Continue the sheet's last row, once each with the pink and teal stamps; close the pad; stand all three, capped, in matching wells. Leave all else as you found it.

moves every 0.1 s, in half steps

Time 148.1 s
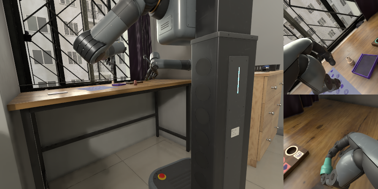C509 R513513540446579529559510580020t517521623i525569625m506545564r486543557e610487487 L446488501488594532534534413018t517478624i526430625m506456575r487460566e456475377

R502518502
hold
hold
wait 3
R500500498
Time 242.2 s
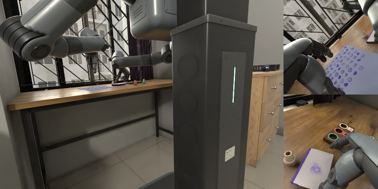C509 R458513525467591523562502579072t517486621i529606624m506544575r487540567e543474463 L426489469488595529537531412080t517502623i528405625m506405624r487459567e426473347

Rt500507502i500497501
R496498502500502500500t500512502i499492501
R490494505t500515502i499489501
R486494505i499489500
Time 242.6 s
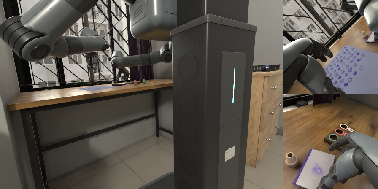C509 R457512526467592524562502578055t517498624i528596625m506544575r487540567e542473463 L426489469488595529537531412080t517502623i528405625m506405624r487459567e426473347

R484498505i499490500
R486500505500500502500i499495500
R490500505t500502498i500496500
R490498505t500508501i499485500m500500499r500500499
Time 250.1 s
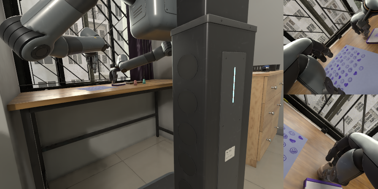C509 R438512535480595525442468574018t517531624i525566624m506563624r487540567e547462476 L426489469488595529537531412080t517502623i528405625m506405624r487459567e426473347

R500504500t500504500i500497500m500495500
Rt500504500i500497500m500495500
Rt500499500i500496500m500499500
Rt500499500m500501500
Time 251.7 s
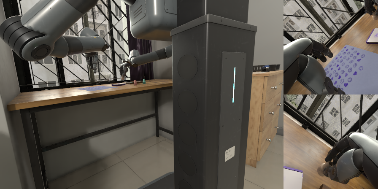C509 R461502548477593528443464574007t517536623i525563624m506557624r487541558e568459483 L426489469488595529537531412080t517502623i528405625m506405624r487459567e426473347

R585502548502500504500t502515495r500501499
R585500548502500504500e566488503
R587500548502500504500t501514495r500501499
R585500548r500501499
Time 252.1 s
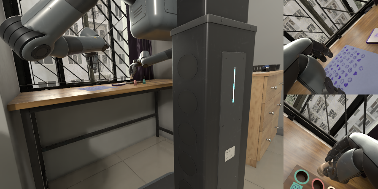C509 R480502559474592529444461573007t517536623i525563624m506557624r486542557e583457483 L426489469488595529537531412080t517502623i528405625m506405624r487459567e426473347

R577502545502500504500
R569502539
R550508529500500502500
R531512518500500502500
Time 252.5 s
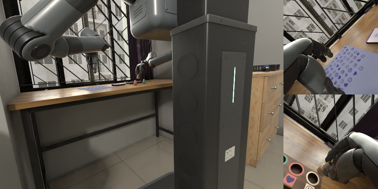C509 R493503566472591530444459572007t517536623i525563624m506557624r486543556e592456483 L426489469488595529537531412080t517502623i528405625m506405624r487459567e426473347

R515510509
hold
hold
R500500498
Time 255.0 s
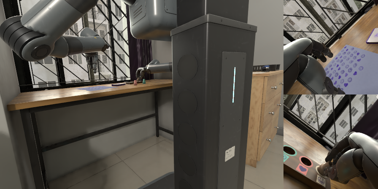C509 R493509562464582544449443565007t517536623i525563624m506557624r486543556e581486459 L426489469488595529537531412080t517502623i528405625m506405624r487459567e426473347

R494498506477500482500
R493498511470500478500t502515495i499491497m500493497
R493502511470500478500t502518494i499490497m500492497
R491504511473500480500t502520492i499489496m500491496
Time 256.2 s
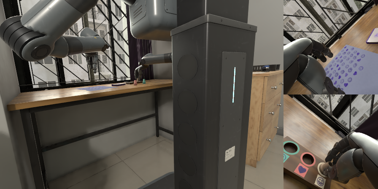C509 R491511565486598517440478577007t517535624i525562624m506556625r486543556e577471475 L426489469488595529537531412080t517502623i528405625m506405624r487459567e426473347

Rt500499500m500502500
Ri500502500m500502500
Rt500498499i500502500m500502500
Rt500494499i501506500m500507500r500499502
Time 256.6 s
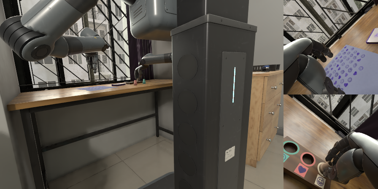C509 R491511565486598517440478577012t517534624i525565624m506559625r486543556e577471475 L426489469488595529537531412080t517502623i528405625m506405624r487459567e426473347

Rt500488500i501511501m500515500r500499505
R500498500i501509501m500511500r500499505
Ri500503500r500499505
Rt500498500i500498500r500499505
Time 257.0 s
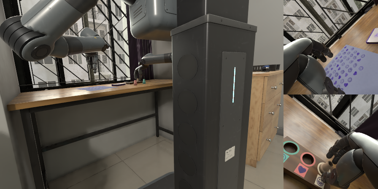C509 R491511565486598517440478577033t517523624i526575625m506571625r487542561e577471475 L426489469488595529537531412080t517502623i528405625m506405624r487459567e426473347

Ri500496500r500499505
hold
hold
hold
R500498500
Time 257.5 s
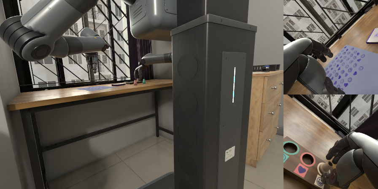C509 R491511565486598517440478577032t517523623i526571625m506571625r487541566e577471475 L426489469488595529537531412080t517502623i528405625m506405624r487459567e426473347

hold
R500494500
R500490500
R500482500
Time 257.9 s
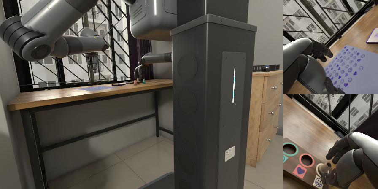C509 R491510565486598517440478577032t517523623i526571625m506571625r487541566e577471475 L426489469488595529537531412080t517502623i528405625m506405624r487459567e426473347

R500474500
R500466500
R502462498
R507462487502500502500
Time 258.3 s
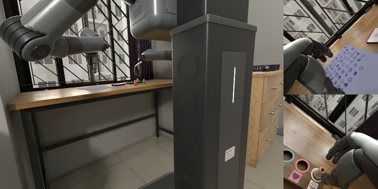C509 R491502564485597517440477577032t517523623i526571625m506571625r487541566e578469476 L426489469488595529537531412080t517502623i528405625m506405624r487459567e426473347

R516466475504500504500
R531480452506500504500
R544492433506500504500
R551500422506498506500
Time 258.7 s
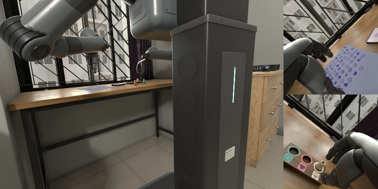C509 R498498553482596522441472576032t517523623i526571625m506571625r487541566e589474471 L426489469488595529537531412080t517502623i528405625m506405624r487459567e426473347

R551504422506498506500
R542520435506500504500e563520448
R529536452504500502500e543518455
R514542473
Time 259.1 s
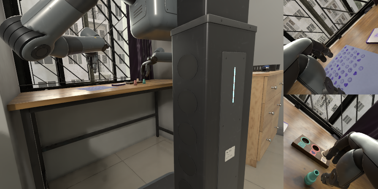C509 R507503540480594526441467574032t517523623i526571625m506571625r487541566e603479459 L426489469488595529537531412080t517502623i528405625m506405624r487459567e426473347

R503538492
R500522500
hold
hold
hold
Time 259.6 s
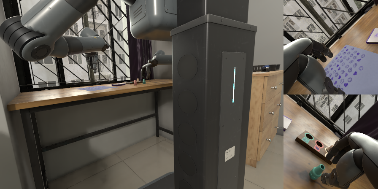C509 R507507540480595526441467574032t517523623i526571625m506571625r487541566e603481457 L426489469488595529537531412080t517502623i528405625m506405624r487459567e426473347

hold
hold
R500500502
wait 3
R494508494t500504500i499494500m500495500
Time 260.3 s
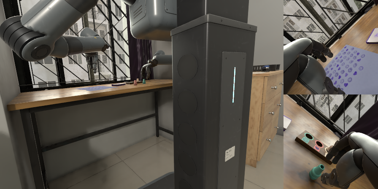C509 R506507540480595526441467574032t517523623i526571625m506571625r487541566e603481457 L426489469488595529537531412080t517502623i528405625m506405624r487459567e426473347

R487518489
R489524491t500504500i499493500m500495500
R494522494t500504500i499493500m500495500
R498516498i499493500m500495500
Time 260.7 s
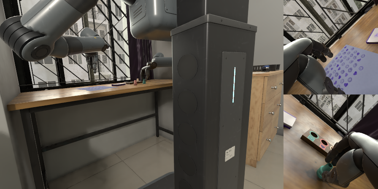C509 R504512539480595526441467574019t517528623i525562625m506565625r487541566e601483456 L426489469488595529537531412080t517502623i528405625m506405624r487459567e426473347

R500508500t500503500i499493499m500495500
Rt500504500i499493499m500494500
Rt500504500i499494500m500494500
Rt500499500i500497500m500497500
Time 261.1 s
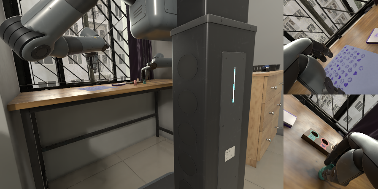C509 R504512539480595526441467574011t517530624i524555625m506559626r487541566e601483455 L426489469488595529537531412080t517502623i528405625m506405624r487459567e426473347

Rt501508498i500497498m500496498r500500499
Rt502517494i500494496m500493495r500500497
Rt503525491i499491495m500490494
Rt502522492r500500497
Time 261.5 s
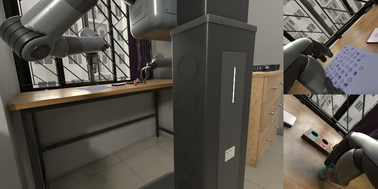C509 R504512539480595526441467574006t518533623i524553623m506559624r487541564e601483455 L426489469488595529537531412080t517502623i528405625m506405624r487459567e426473347

R500496500i499491497r500500497
R500472500m500489495
R494448502r500500497
R471448514502500502500
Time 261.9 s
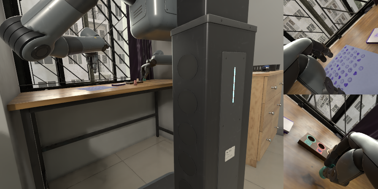C509 R503505539480594526441467574006t517533623i524552624m506559624r487541560e601482457 L426489469488595529537531412080t517502623i528405625m506405624r487459567e426473347

R444460528502500506500r500501497
R424478537505500508500
R417494542505500508500
R420500538504500506500t501520493r500501498
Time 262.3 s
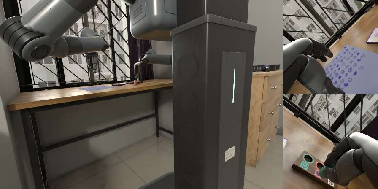C509 R487501547475593528443462573006t517533623i524552624m506559624r487542558e587481464 L426489469488595529537531412080t517502623i528405625m506405624r487459567e426473347

R430502533504500506500
R449508523504500506500
R469514514504500504500
R486510507
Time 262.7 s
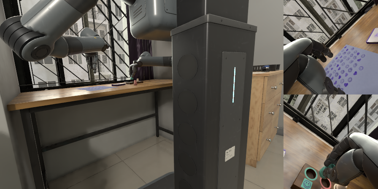C509 R477503552472591530444459572006t517533623i524552623m506559624r486542556e576480466 L426489469488595529537531412080t517502623i528405625m506405624r487459567e426473347

R496502502
R500502500500500502500
hold
hold
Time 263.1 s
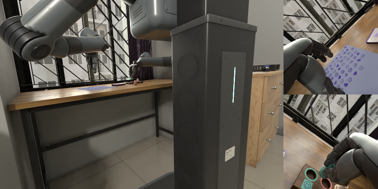C509 R477503552471591531445458572006t517533623i524552623m506559624r486542556e575481466 L426489469488595529537531412080t517502623i528405625m506405624r487459567e426473347

R485512487509500511500
R472526474517500521500
R482530477519500519500
R497526486515498513500
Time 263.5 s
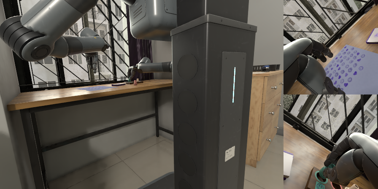C509 R473507549461583540450444567006t517533623i524552623m506559624r486542556e572487458 L426489469488595529537531412080t517502623i528405625m506405624r487459567e426473347

R505520492509498507500
R506508494500500502500
R500500500487500491500
R494498506477500482500
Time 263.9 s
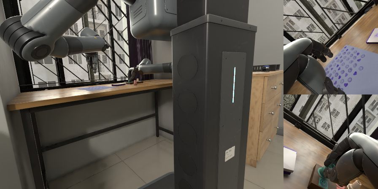C509 R473509548463585536448448568005t517533623i524552623m506559624r486542556e573488456 L426489469488595529537531412080t517502623i528405625m506405624r487459567e426473347

R493498511472500478500e501450568
R493502511470500478500
R493504513472500478500
R491504511479500481500
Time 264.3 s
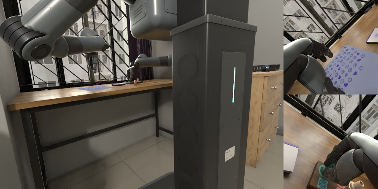C509 R472510550476595520442470576005t517533623i524552623m506559624r486542556e570478469 L426489469488595529537531412080t517502623i528405625m506405624r487459567e426473347

R494502506487500489500
hold
Ri500494497
hold
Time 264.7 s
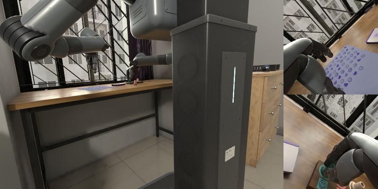C509 R471511550481597514441477578005t517533623i524552623m506559624r486542556e568475471 L426489469488595529537531412080t517502623i528405625m506405624r487459567e426473347

Rt501516495i500495498m500491497
Rt500505499i500498500m500497499
Rt500499500i500501500m500501500
Rt500499500i500501500
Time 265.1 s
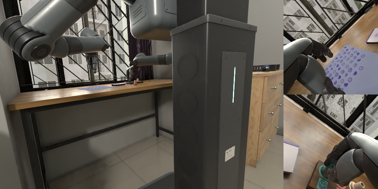C509 R471511550481597514441477578009t517532623i524553624m506560625r486542556e568475471 L426489469488595529537531412080t517502623i528405625m506405624r487459567e426473347

Rt500499500i500502500m500502500
Rt500498500i500502500
Rt500495499i501508500m500505499r500499502
Rt500490500i502516501m500511500r500499505
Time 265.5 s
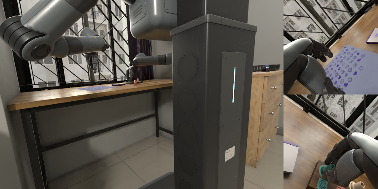C509 R471511550481597514441477578016t517528623i525558624m506564624r487542557e568475471 L426489469488595529537531412080t517502623i528405625m506405624r487459567e426473347

Rt500492500m500508500r500499505
Rt500496501r500499506
Rr500499505
Ri500501500r500499504
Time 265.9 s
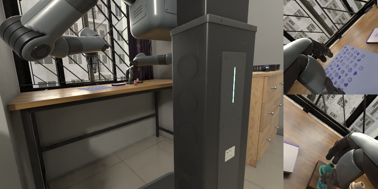C509 R471511550481597514441477578032t517522624i526570625m506571624r487540565e568475471 L426489469488595529537531412080t517502623i528405625m506405624r487459567e426473347

Ri500501500r500500503
R500498500
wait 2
R500498500
R500494500
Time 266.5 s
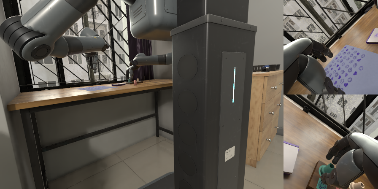C509 R471510550481597514441477578032t517522624i526571625m506571624r487540567e568475471 L426489469488595529537531412080t517502623i528405625m506405624r487459567e426473347

R500490500
R502482500
R502474500
R500466500
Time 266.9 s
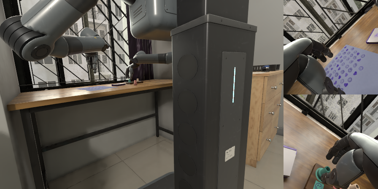C509 R472506550481597514441477578032t517522624i526571625m506571624r487540567e568474472 L426489469488595529537531412080t517502623i528405625m506405624r487459567e426473347

R500462498
R505460488502500500500
R512466473504500500500
R525480448506500502500
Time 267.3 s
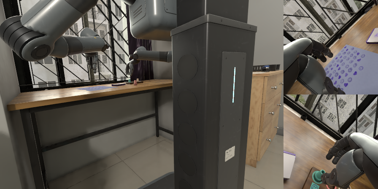C509 R473498546480597517441475577032t517523624i526571625m506571624r487540567e571474472 L426489469488595529537531412080t517502623i528405625m506405624r487459567e426473347

R533494428506500502500
R538500415506500500500e564534462
R540500413508500499500e563530460
R538502411506498500500
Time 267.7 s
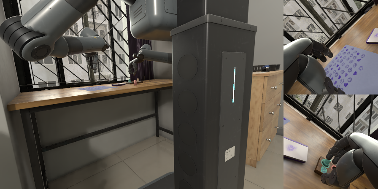C509 R481498530480596522442471576032t517523624i526571625m506571624r487540567e584482464 L426489469488595529537531412080t517502623i528405625m506405624r487459567e426473347

R536504413506498500500
R533516426506500500500
R526530444
R512538469
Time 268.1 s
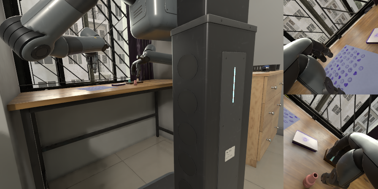C509 R488502514480595526441467574032t517523624i526571625m506571624r487540567e594487454 L426489469488595529537531412080t517502623i528405625m506405624r487459567e426473347

R503538490500500500500
R500524498
R500508500
hold
hold
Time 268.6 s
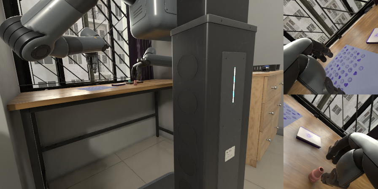C509 R488506513480594526441467574032t517523624i526571625m506571624r487540567e595488451 L426489469488595529537531412080t517502623i528405625m506405624r487459567e426473347

R497510492t500506500i500495500m500495500
R495522484
R495526486t500506500i499495500m500495500
R497524492t500505500i499495500m500495500
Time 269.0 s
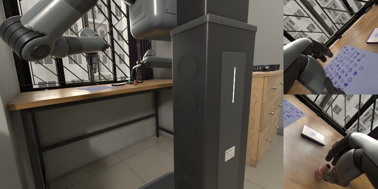C509 R487510511480595526441467574021t517529624i525566625m506565624r487540567e595489449 L426489469488595529537531412080t517502623i528405625m506405624r487459567e426473347

R500518496t500505500i499495500m500495500
R500510500t500505500i499494500m500495500
Rt500505500i499494500m500495500
Rt500500499i500498500m500495500
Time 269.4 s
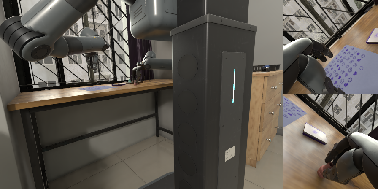C509 R487512511480595526441467574012t517532624i525561625m506560625r487540567e594490448 L426489469488595529537531412080t517502623i528405625m506405624r487459567e426473347

Rt501506498i500497499m500498499
Rt502515495i499493497m500495497r500500497
Rt502522492i499490496m500493495
Rt502517495i499492497m500494497r500500497
